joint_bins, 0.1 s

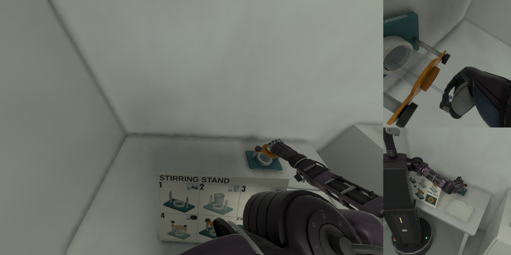R joints 108 133 -140 94 38 28 -53, 243 -594 158, 62 -75 -24, 77 64 1, 0, tips 15 32 90, 16 44 92, 5 38 54, -8 35 48, -18 35 44. Torso joints 690. Base. Head -30 46. Camera 119 -45 662, 60 -35 -72, -50 -87 0

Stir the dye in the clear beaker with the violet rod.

128 132 128 135 128 124 125 0 128 128 128 128 128 128 128 128 128 128 128 128 128 128 128 128 128 128 128 128 128
